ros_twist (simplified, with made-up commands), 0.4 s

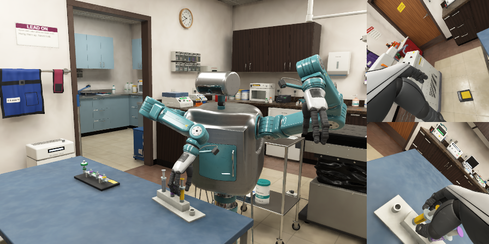R 549 5 83, 0 0 -100, 94 -34 0, 33, tips 15 23 125, 24 71 126, 6 71 125. L 547 429 336, 0 0 -100, -94 -35 0, 96, tips 15 12 123, 21 -106 124, 4 -106 125. Base. Camera 1430 448 508, -88 -44 -17, -45 90 0

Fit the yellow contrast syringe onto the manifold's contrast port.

right_twist: {linear: {x: 0.002, y: 0.000, z: 0.000}, angular: {x: 0.00, y: 0.00, z: 0.00}}
right_gripper: {position: 0.021}
right_thumb: {thumb_x: -0.001, thumb_y: 0.014, thumb_z: 0.000}
right_index: {index_x: 0.000, index_y: -0.017, index_z: 0.000}
right_middle: {middle_x: 0.000, middle_y: -0.012, middle_z: -0.001}
left_twist: {linear: {x: 0.000, y: 0.000, z: 0.000}, angular: {x: 0.00, y: 0.00, z: 0.00}}
left_gripper: {position: 0.096}
left_thumb: {thumb_x: 0.000, thumb_y: 0.000, thumb_z: 0.000}
left_index: {index_x: 0.000, index_y: 0.000, index_z: 0.000}
left_middle: {middle_x: 0.000, middle_y: 0.000, middle_z: 0.000}
cmd_vel: {linear: {x: 0.000, y: 0.000}, angular: {z: 0.000}}
